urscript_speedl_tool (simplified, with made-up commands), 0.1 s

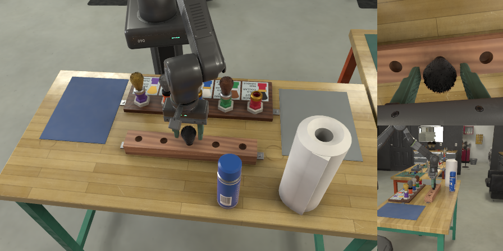R -45 712 558, 1 100 0, -99 1 16, 56. Camera 1566, -5 77 64, 100 6 0

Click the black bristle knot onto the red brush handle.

speedl(in_tool([0.003, -0.003, 0.001, -0.03, 0.02, 0.00]), a=5)
rq_move(176)
